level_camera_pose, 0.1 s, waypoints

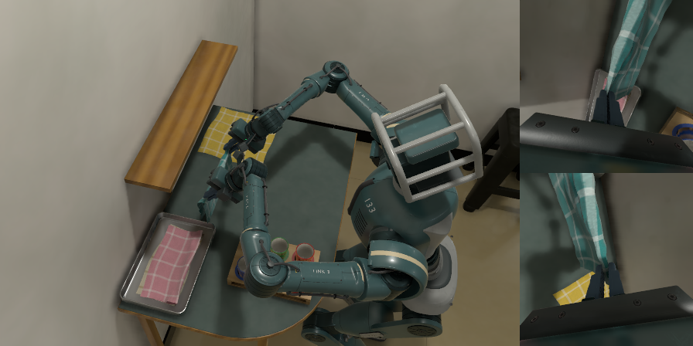R -76 1131 1006, -62 77 16, -75 -64 18, 9. L -128 1126 812, -62 76 16, 74 64 -18, 2. Base. Camera 2064, 2 78 62, 100 -2 0
R481783501438577516425436518009 L468782453438576516574564482002 B500500500

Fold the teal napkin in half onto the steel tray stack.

R481782501438577516425436518005 L468782453438576516574564482000 B499542499
